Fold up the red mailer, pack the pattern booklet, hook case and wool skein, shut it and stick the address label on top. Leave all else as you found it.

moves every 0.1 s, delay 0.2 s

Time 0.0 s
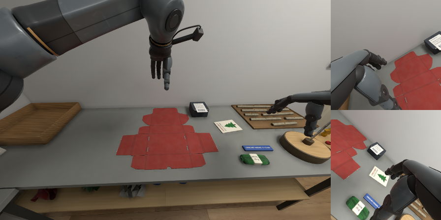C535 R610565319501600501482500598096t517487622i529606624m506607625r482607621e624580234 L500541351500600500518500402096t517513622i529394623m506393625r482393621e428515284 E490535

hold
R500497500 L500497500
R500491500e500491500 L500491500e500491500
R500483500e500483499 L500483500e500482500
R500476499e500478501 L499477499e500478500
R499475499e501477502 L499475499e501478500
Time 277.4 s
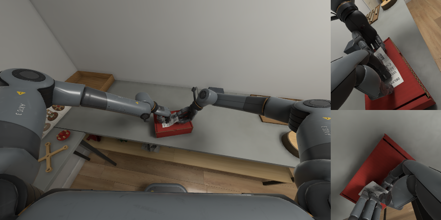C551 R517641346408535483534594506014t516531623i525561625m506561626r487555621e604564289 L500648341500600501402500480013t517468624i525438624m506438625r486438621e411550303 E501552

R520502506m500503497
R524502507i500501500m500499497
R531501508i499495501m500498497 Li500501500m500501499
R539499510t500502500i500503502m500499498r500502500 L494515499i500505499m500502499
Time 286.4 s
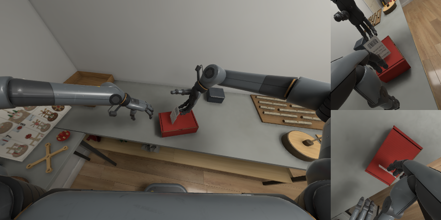C552 R513608347407535491535594503096t517476616i530617616m506618618r481618614e608548286 L469628335500600500402500479076t516500624i528408625m506407625r483408621e388535280 E501552

R514511502499500504500 L524511505500502501500t500499500m500502500
R521513503499500505500 L529513506500502501500t500496500i500502500r500501500
R524514503499500506500 L530514506500502502500t500501500i500501500
R523517503499500507500m500501499 L526512505500502501500t500501500e522505521
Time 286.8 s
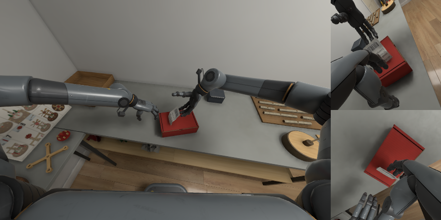C552 R516612348406532491532595502096t517476616i530617616m506618618r481618614e609551285 L478632336498600500402498481071t517497624i528409625m506409625r483408621e393537286 E501552

R521520503499500507500 L521509504500501500500t500501500
R518522502499500507500 L515506503
R515522502499500507500 L513504502
R513520501499500507500 L520504503500500500500
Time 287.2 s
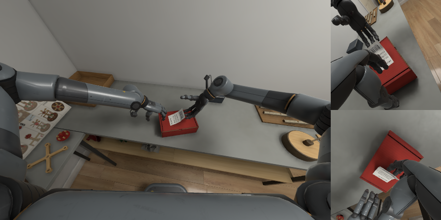C552 R526620349403522490522598501096t517476616i530617616m506619617r481618614e612557281 L488637338497600499401497483071t517497624i528410625m506409625r483409621e402540295 E501552

R511518501499501506500 L529506505
R509514501 L535508506
R507511501500500501500 L536508506e529507516
R505505501m500500501 L532506505
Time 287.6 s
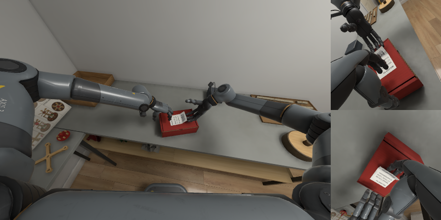C552 R532629350401513490513599499096t517476616i530617616m506619617r481618614e612565278 L499639340497600499401496483071t517497624i528410625m506409625r483409621e409542300 E501552

R502502500 L528505505
R501501500500500500500 L525505504
Rm500499500 L523504504
L519503504
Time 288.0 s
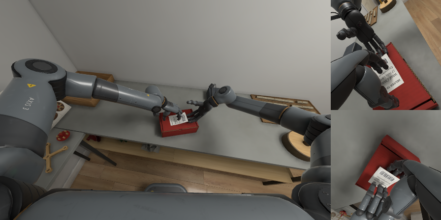C552 R533631350401512490512599500096t517476616i530617616m506619618r481618614e612567278 L512642342496600499401496483070t517497624i528410625m506409625r483409621e420546306 E501552

L514502503
L506501501
hold
hold
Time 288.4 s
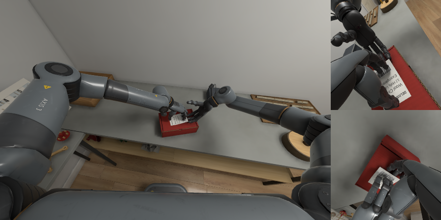C552 R533631350401512490512599499096t517476616i530617616m506618618r481618614e612567278 L520643343497600499401496483070t517497624i528410625m506409625r483409621e427549308 E501552

L500500500
hold
L502501500
Rm500501499 L504502501
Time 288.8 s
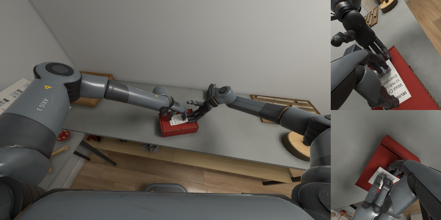C552 R533631350401512490512599499096t517476616i530617616m506618618r481618614e612567278 L520643343497600499401497483070t517497624i528410625m506409625r483409621e428549308 E501552

L505504501
L505507501501501500500
L504510501
L502511501
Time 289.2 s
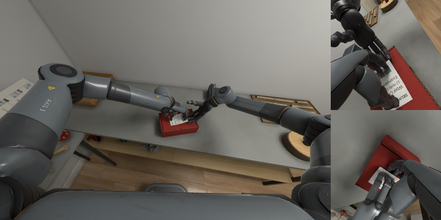C552 R533631350401512490512599500096t517476616i530617616m506619617r481618614e612567278 L522645344497600499401497483070t517497624i528410625m506409625r483409621e429550309 E501552

Rm500499501 L499510500i500499500e505503501
Rm500497501 L498510500i500498500m500499500
Rm500494502 L498512500i500498500m500499500
Rm500492502 L498513500i500497500
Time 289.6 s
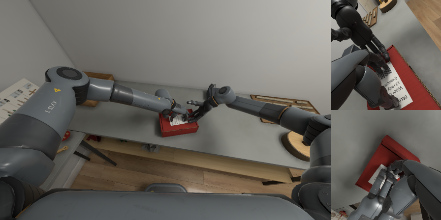C551 R533631351401512490512599500096t517476616i530617616m506623616r481618614e612568279 L523648344498600500401498484070t517497624i527411625m506410624r483409621e431553309 E501552

Rm500491503 L498513500499499503500m500498501
Rm500489503
Rm500488503 Li500496500
Rm500486503
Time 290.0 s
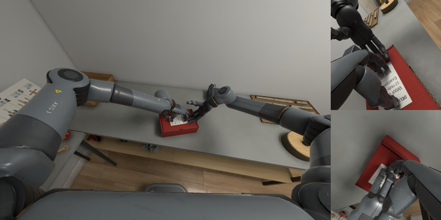C551 R534631351401513490513599501096t517476616i530617616m506625616r481618614e612567279 L523649345500600501401500484069t517497624i527411625m506410624r483409621e431554310 E501552

Rm500485503 Li500495500m500497501
Rm500484503
Rm500484503
Rm500483503 Li501494500
R500499501m500482503 L499514500m500496501
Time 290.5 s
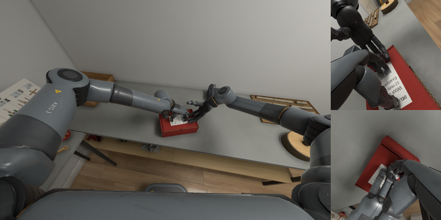C551 R534631351401513490513599501096t517476616i530617616m506623617r481618614e612567279 L523649345500600501401500484069t517497624i527411625m506410624r483409621e431554310 E501552

R502496501m500482503 L499515500
R505494502m500491502 L499514501
R507491503m500499501
R510488504m500501501 Lm500496502
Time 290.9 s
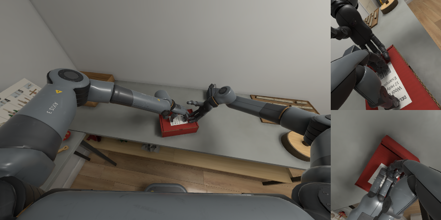C551 R534631351401513490513599501096t517476616i530617616m506612618r481618614e612567279 L524649345500600501401501484070t517497624i528410625m506410624r483409621e431554310 E501552

R513489505m500505499
R512492505m500507499
R508495504
R504499504m500504499 Lm500495502
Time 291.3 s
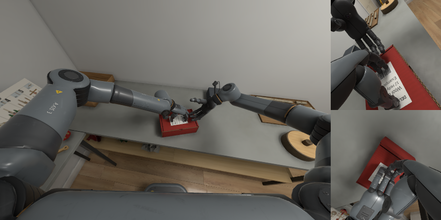C551 R538626351401512490512599500096t517476616i530617616m506612619r481618614e614565278 L524649345501600501401501484070t517497624i528409625m506410624r483409621e431554310 E501552

Lt500501500
Li500497500m500494502
hold
hold
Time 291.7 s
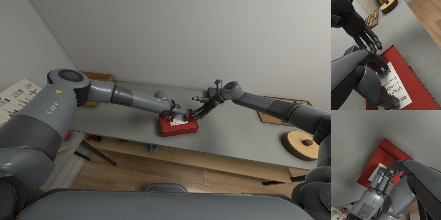C551 R540624352401512490512599500096t517476616i530617616m506619618r481618614e615564277 L524649345501600501401501484071t517498624i528409625m506411624r483409621e431554310 E501552

Lm500493502
R502503504 Lt500499500
R502504505
Lm500492502
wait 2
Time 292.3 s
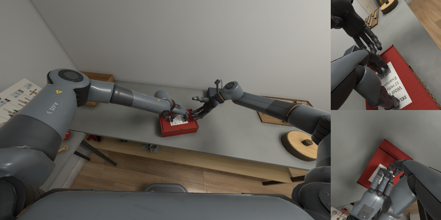C551 R540625352401512490512599500096t517476616i530617616m506619618r481618614e614564278 L524649345501600501401501484071t517497624i528409625m506410624r483409621e431554310 E501552

R510498505t500501500i500499501m500498501r500498502 L498508501
R520493507t500504502i501500500r501495504 L498501501t500498500i500501500m500499502r500502500
R529488507t500514505i500495502m500495501 L500493501t500497500i500504500m500502500r500504500
R535484507t500504503i500497503m500496503 L500488500t500495500i499507500m500504499
R540479506t500501501i499492506m500496503r501494503e505487495 L500489499i500504500m500504499r500504500
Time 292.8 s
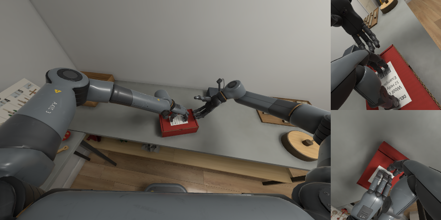C551 R544623353401512490512599500096t517478617i530617617m506617619r481616616e615563276 L523649344499600501401499484072t517497624i528407625m506409625r484409621e431553309 E501552

R543476506t500501501i499491506m500495504e504487496 L500495499500500500500t500496500i499506500m500505500r500504500
R540478506t500505502i499492504m500495503r501495503e502491499 Lt500496500m500505500r500504500
R534482506t500503502i499493503m500493503r500496501 Lt500494500i499506500m500507500r501507500
R523489504t500504502r500495501 Lt500496500i500505500r500505500
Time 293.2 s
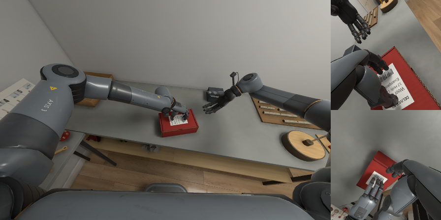C551 R561614356401512490512599500096t517483620i529610622m506612622r482609620e617558274 L523645344497600500401497484061t517492624i527414625m506413625r484415621e430551309 E501552

R511494502t500506502i499494501m500493501r500495500 L500501500500500499500t500494500i499507500m500507500r501506500
R503498501t500507502i499494500m500495500r500495500 L500501500t500490500r500505500
Rt500507501m500494500r501493500 Lt500489500i499507500m500507500r501508500
Rt500506501i500496500m500496500 L501500500t500491500i499506500m500505500
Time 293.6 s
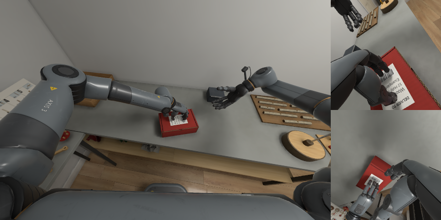C552 R572609357401512490512599499096t517489623i529601625m506604625r482604621e617556274 L523645344498600500401498484048t517486624i526421625m506421625r485421621e430551309 E501552

Rt500505500i500496500m500495500r500495500 L501500500500500499500t500496500i499507500m500507500r501507499
Rm500495500r500496500 L501501500t500497500i499506500r501506500
R500500499t500503500i500498500m500495500 Lt500496500i499506500m500505500r501506500
Rt500506501i500496501m500498500r500498500 L500503500501500499500t500496500i500505500m500505500r500505500
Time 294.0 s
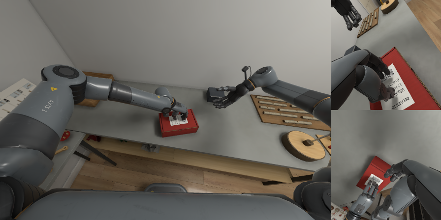C552 R572609358401512490512599500083t517497624i528595625m506598625r483596621e617556274 L523645344499600500401499484030t517475624i526429625m506429625r485429621e430551309 E501552

Rt500514501i499491501m500497500 L500506500t500496500m500505500
Rt500499500i500499500m500499500 L500510500t500493498i500505498m500502499
Rt500503500i500498500m500498500 L500512500t500498500i500501500m500502500
Rt499493499i501505499m500501500 L500511499
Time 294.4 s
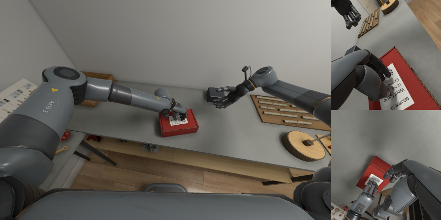C552 R572608357401512490512599500070t517505625i527589626m506594625r483593621e617556274 L523646344500600501401500484019t517472624i525436625m506435625r486436621e430553309 E501552

L499510499m500499500
Rm500501500 L499512500t500495499i500501500m500501500
Rt500498499 Lt500492498i500503499m500502499e505502501
Lt500494499i500501500
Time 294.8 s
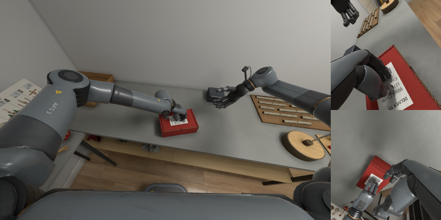C551 R572608358401512490512599500073t517502624i528591625m506593625r483593621e617557275 L524649345500600501401501484014t517469623i525439624m506437625r486436621e431555310 E501552

Lt500496499m500501500
L499512500t500498499i500499500
Lt500498500
Lt500499500i500498500m500499500
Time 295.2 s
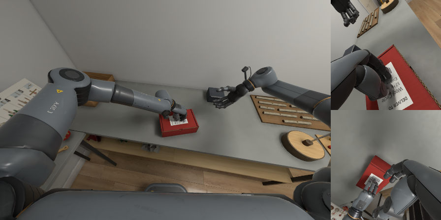C551 R572608358401512490512599500076t517500623i528592625m506593625r483593621e617557275 L524649345500600501401500484013t517469623i525440624m506438624r486436621e432554310 E501552

Lt500498500
hold
Lt500497500i500500501
Lt500496499i500501500m500501500
R501501502 Lt500495499
Lt500496499
Lt500497500i500499500
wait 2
L499503500
L498493499t500498500m500499500
L494479499t500501500i500499500
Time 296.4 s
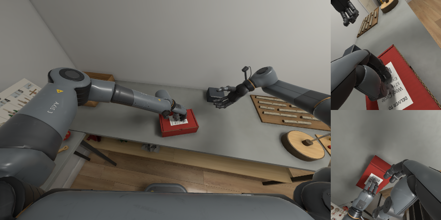C551 R572608358401512490512599500076t517500623i528592625m506593625r483593621e617556275 L524649345499600501401499484012t517468623i525439624m506438624r486436621e432554310 E501552

L486468498t500504501i500497501m500497501r500498500
L473469494t500509501i501493501m500494501r500495500
L463475492t500505500i500496500m500497500r500497500
R499500500 L457478492t500508500i501493500m500493500r499494500e462479482
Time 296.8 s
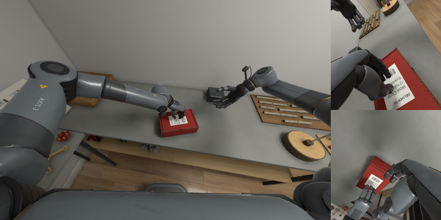C552 R572608357401512490512599500076t517500623i528592625m506593625r483593621e616556274 L519639344500600501401500484015t517469623i525437624m506436625r486435621e426548308 E501552

L452480492t500502500i500498500m500499500r500499500e461481478
L449482490t500506500i501494500m500494500r499494500e460484473
L446485488t500502500i500498500m500498500r500498500
L444487487t500507500i501493500m500493500r499493500
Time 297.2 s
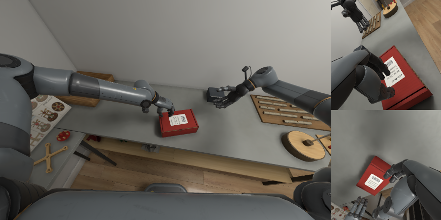C552 R572609357401512490512599499076t517500623i528592625m506593625r483593621e617556274 L499630340500600501401501484028t517476624i526431624m506431625r485431621e409540300 E501552

L445488488t500502500i500498500m500498500r500498500
L453490490t500507500i501494500m500494500r499494500
L465493492t500502500i500499500m500498500r500499500
L481497496t500507500i501493500m500493500r499494500
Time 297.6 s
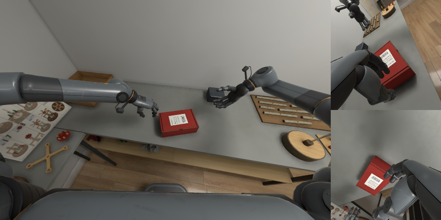C551 R572608357401512490512599500076t517500623i528592625m506593625r483593621e617556274 L475624335500600502401501483039t517481624i526425624m506425625r485425621e392535284 E501552

L493499499t500511500i501489500m500490500r499490500
Lt500511500i501489500m500489500r499489500
L500501501499500500500t500508500
hold
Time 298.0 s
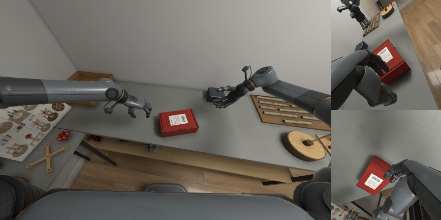C552 R572608357401512490512599500076t517500623i528592625m506593625r483593621e617556274 L468622334500600501401500484058t517490624i527416625m506416625r484416621e386534277 E501552

hold
Lr500499500
R500500500 Lt500502500i500497500m500498500r500497500
Lt500504500i500495500m500496500r500495500
hold
Li500498500r500498500
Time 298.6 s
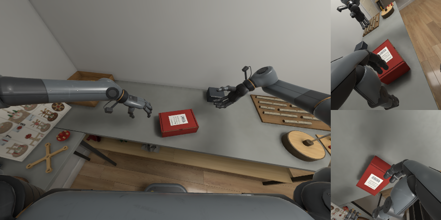C552 R572608357401512490512599500076t517500623i528592625m506593625r483593621e617556274 L468622334500600500401500484069t517496624i527411625m506411625r484411621e386534277 E501552

hold
hold
hold
hold
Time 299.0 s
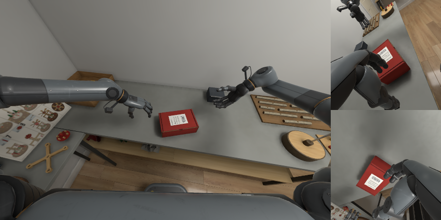C552 R572608357401512490512599500076t517500623i528592625m506593625r483593621e617556274 L468622334500600500401500484076t517500624i528407625m506407625r483407621e386534277 E501552

hold
hold
hold
hold
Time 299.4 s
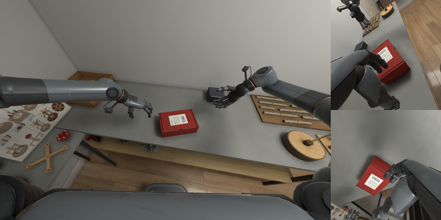C552 R572608357401512490512599500076t517500623i528592625m506593625r483593621e617556274 L468622334500600500401500484076t517500624i528407625m506407625r483407621e386534277 E501552

done
